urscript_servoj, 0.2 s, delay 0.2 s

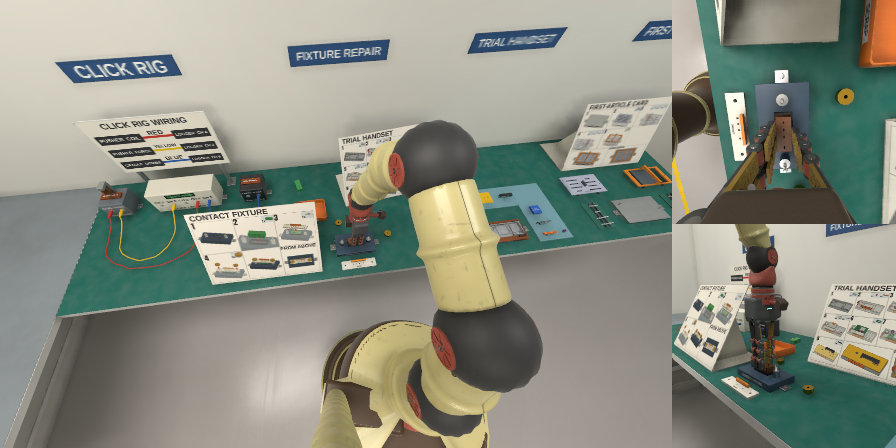R joints -22 19 39 97 0 25 -84, 493 191 55, -1 0 -100, 96 29 -1, 23. Torso joints 265. Base. Camera 44 205 939, 49 7 -87, 15 -99 0
servoj([-0.3891, 0.3269, 0.6833, 1.6904, 0.0017, 0.4447, -1.4745])
rq_move(211)
set_torso([0.265])
set_base([0.000, 0.000, 0.0000])

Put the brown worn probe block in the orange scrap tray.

servoj([-0.4078, 0.3080, 0.6021, 1.6371, 0.0001, 0.5967, -1.4316])
rq_move(222)
